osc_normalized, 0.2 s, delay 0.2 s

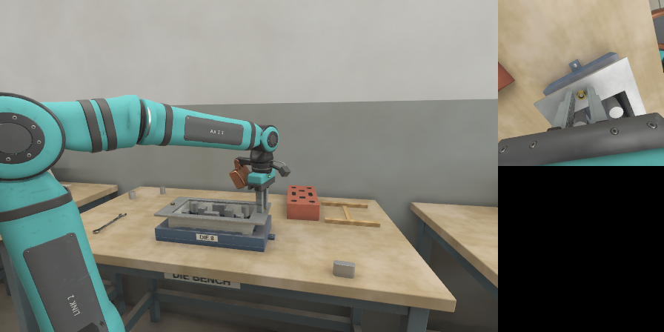R 463 -234 107, 0 0 -100, -98 20 0, 22. Camera -264 -402 408, 94 27 -21, 28 -96 -1

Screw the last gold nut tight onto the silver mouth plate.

[-0.004, 0.003, -0.004, 0.000, -0.002, 0.030, 1.00]
